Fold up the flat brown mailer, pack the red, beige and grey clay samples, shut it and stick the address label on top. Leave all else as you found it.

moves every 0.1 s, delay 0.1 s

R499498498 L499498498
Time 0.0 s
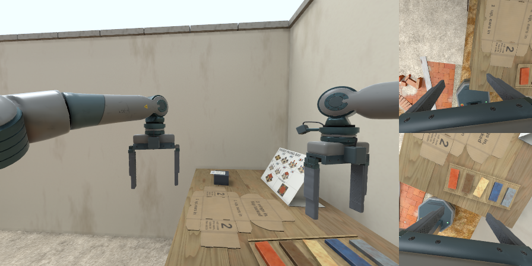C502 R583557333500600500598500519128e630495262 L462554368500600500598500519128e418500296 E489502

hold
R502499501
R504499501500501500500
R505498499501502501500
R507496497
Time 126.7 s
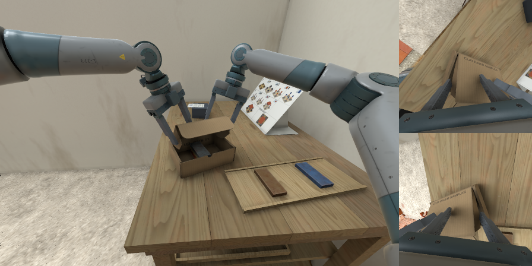C529 R516569376469594487595529486086e597520328 L484569361531594515552470580086e396500300 E492528

L491505495
L492492488
L496483478e491495492
L499479469500500501500e491490488
R501496500 L501480465e491489487
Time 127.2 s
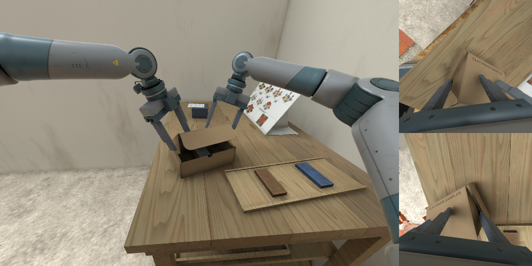C529 R517573375468594486593528477087e600522328 L482570356531594514544472585085e392501298 E492528

R506477504 L502488472e493496492
R511457504e495488497 L502497481500501500500e495502498
R514446492501499500500e504483491
R515450475502498500500e517485485 L501502494
R511465459506494501500e531493481
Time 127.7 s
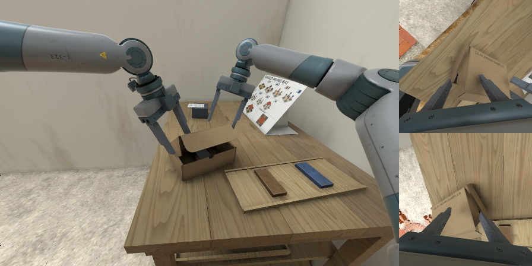C529 R520562375469594486593528477086e599518326 L483567348531594514545472585086e390496293 E492528

R507480450509489502500e538500480
R501492447512486502500
R497499446513484502460
R490505448513484503460
R482510452512485503460
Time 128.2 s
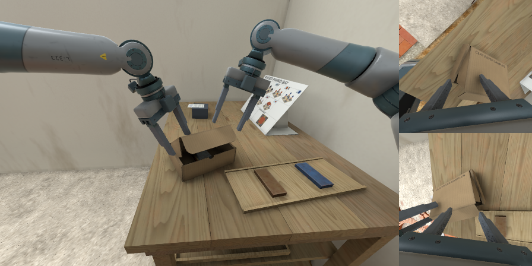C529 R522556356468595495595531496066e611514318 L483567348531594514545472585086e390496293 E492528

R469517463508490502460
R459522474504494501460e487508513
R465518486
hold
hold
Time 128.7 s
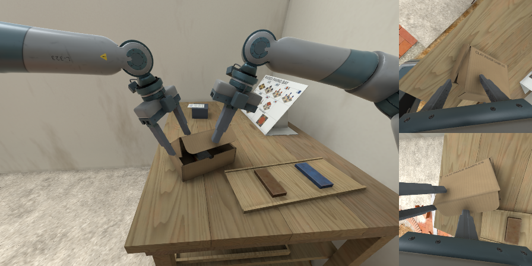C529 R510563344467594500594533509000e612514318 L483568348531594514545472585086e390496293 E492528

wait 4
R499498499
hold
hold
R499505500500499500500 L501501497500497500500
R498511502500497500500 L503503496500495500500
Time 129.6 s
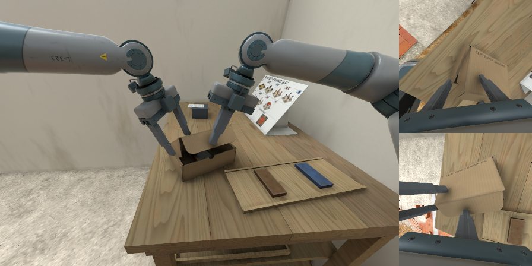C529 R509564344467594499594533509000e611514319 L483568348531594514545472585086e390496293 E492528

R498516503500496500500 L503503495500495500500
R498517505500496500500
R496518508 L501500498
R495518510 L501501498
R496520507 L502506496
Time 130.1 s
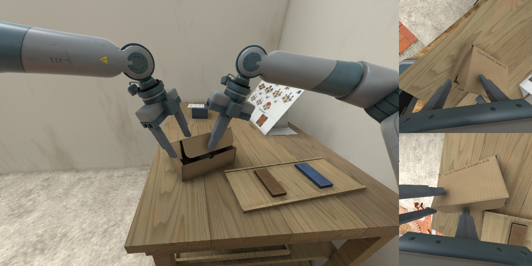C529 R508571346467594498593533514000e610518321 L484569347530594516541472587086e390495292 E492528

R498521503 L504511493
R501519498 L504516491
R505513495 L504519490
R521499489e521510490 L503521491
R539485486e535508479 L503523492
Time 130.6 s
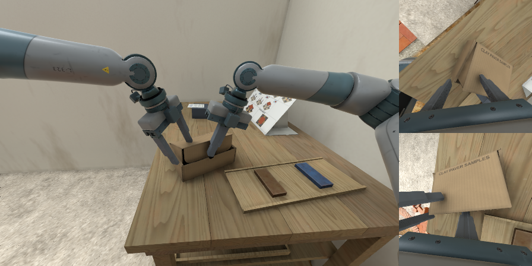C529 R509578346467594498593533514000e611522322 L485574344531594516541472587086e391496293 E492528

R554475494e543508472 L502523493
R562473507e542512472 L502522495
R565473519e538514474 L501518496
R563474523 L500514498
R547480517
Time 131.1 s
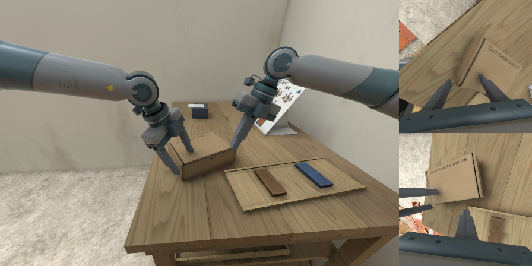C529 R530570347466594498593534514000e625523312 L486583342530594516541472587086e390498295 E492528

L500502499
L500491499
R502497501 L500479499
L499462500e502494497
L499451500e502490493
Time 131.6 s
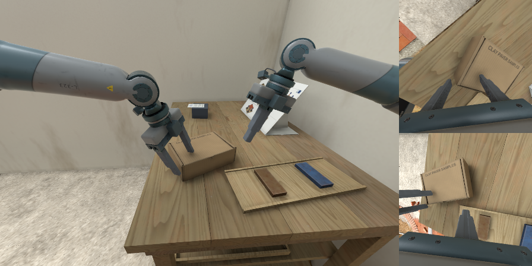C529 R539566351466594498593534514000e630524308 L486581342530594516541472587085e391498295 E492528

L499458499
hold
hold
hold
hold
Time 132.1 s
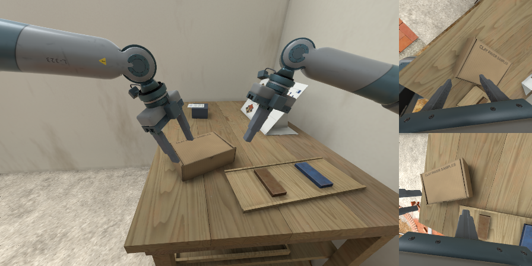C529 R539566351467594498593533514000e630524308 L486570342530594515541473587085e391493291 E492528

hold
hold
hold
hold
L498498500
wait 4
R483496503500502494500 L486498505500493496500
